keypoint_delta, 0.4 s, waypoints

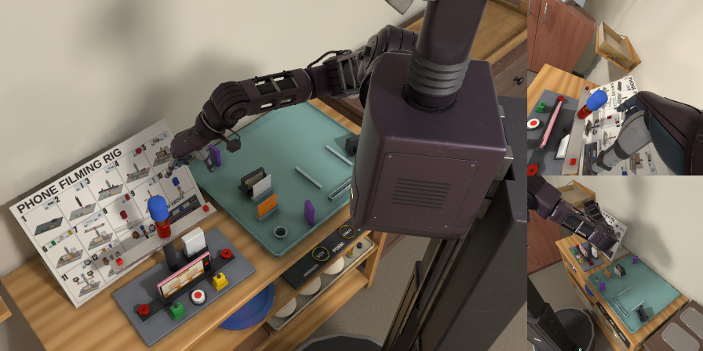R -171 861 753, -5 100 -1, -98 -5 -20, 58, tips 13 -9 103, 12 86 105, 6 37 62, -9 34 55, -18 33 50. Base. Camera 1184, -1 76 65, 100 1 0

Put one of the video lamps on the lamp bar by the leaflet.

R581526557490504465484495537t500500500i500501499m500500500r500500500l501500499 B500500500
